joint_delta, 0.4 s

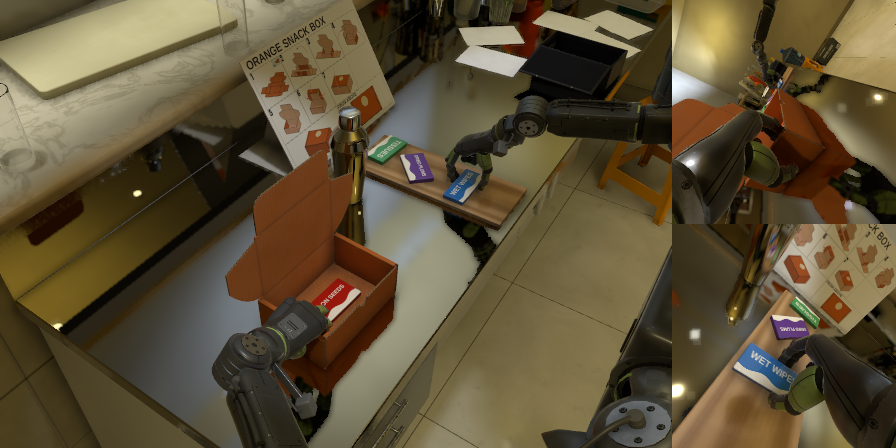R joints 48 72 -59 86 70 -44 15, 523 -459 27, 0 1 -100, 100 2 0, 47, tips 15 14 125, 24 77 126, 6 77 126, -10 40 66, -21 39 60. L joints 59 43 -67 79 122 -54 -93, 538 120 56, 29 -36 -89, 17 93 -32, 33, tips 15 -23 125, 24 -71 126, 6 -71 125, -10 -40 67, -21 -39 60. Torso joints 388. Base. Camera 115 620 911, 43 -60 -67, -82 -58 -1

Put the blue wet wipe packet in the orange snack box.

R500500500500500500500482t501523496i499488498m499488497r500500495l501501495 Lt500499499i500500500m500501500r500500500l500500499 B500500500
